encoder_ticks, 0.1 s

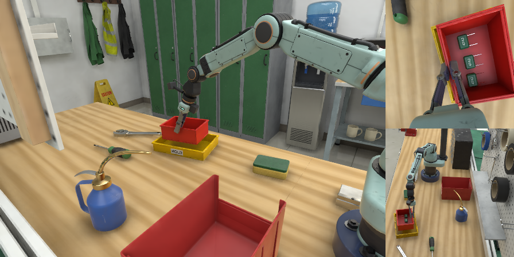R joints 13 64 -2 57 -14 37 -15, 585 -102 97, 39 7 -92, 20 -98 1, 3. Camera 70 444 402, 59 -71 -38, -78 -62 -5
2201,2771,2025,2697,1888,2470,1877,3

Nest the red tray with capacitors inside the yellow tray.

2168,2803,2008,2681,1937,2464,1902,0
